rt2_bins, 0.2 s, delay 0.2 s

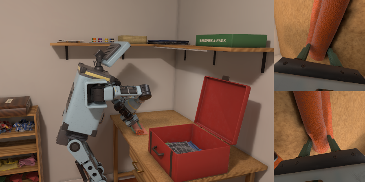R 394 26 34, 51 -1 -86, 86 -1 51, 52. L 397 199 34, 61 -1 -79, -79 0 -61, 59. Base. Camera -142 -1782 767, 27 94 -21, 96 -28 2

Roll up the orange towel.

0 130 128 128 128 132 128 141 130 128 127 129 132 128 137 128 128 128
